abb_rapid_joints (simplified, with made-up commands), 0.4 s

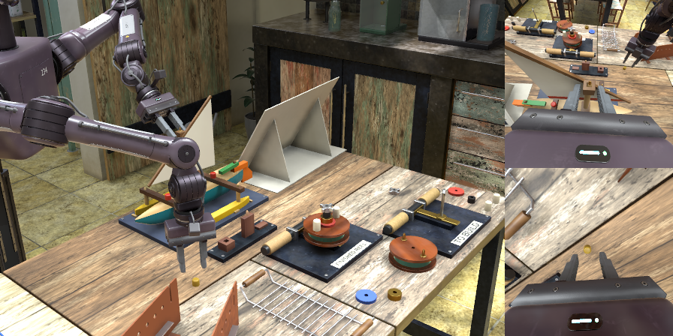R joints 98 28 -124 64 -66 19 10, 601 -255 859, 0 0 -100, -88 -48 0, 40. L joints 127 57 -124 138 -36 -26 -50, 483 79 1057, 67 -41 -61, -52 -85 0, 32. Torso joints 718. Base. Camera 976 -1449 1677, -17 89 -42, 98 17 -3
T_ROB_R: MoveAbsJ [97.9,27.8,-123.5,63.9,-65.5,18.7,9.6], v10, fine, tool0;
T_ROB_R: g_MoveTo 39.8;
T_ROB_L: MoveAbsJ [126.8,56.8,-124.1,138.0,-36.1,-25.9,-49.8], v10, fine, tool0;
T_ROB_L: g_MoveTo 31.8;
Set_torso [718.3];
Set_base [0.0,0.0,0.0];

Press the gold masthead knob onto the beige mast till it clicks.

T_ROB_R: MoveAbsJ [97.3,27.4,-123.6,63.2,-65.2,18.8,9.4], v10, fine, tool0;
T_ROB_L: MoveAbsJ [126.8,56.8,-124.0,138.0,-36.1,-25.8,-49.7], v10, fine, tool0;
T_ROB_L: g_MoveTo 34.3;
Set_base [0.1,0.2,0.0];
